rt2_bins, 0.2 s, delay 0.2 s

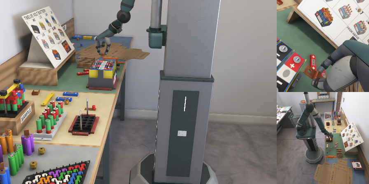R 81 457 963, 0 0 -100, 7 100 0, 7, tips 15 30 124, 16 60 126, 7 44 64. Base. Camera -1657 223 1431, 93 1 -37, 3 -100 4

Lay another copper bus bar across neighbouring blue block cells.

0 124 130 128 128 127 130 255 128 128 128 128 128 128 128 128 128 128 128 128
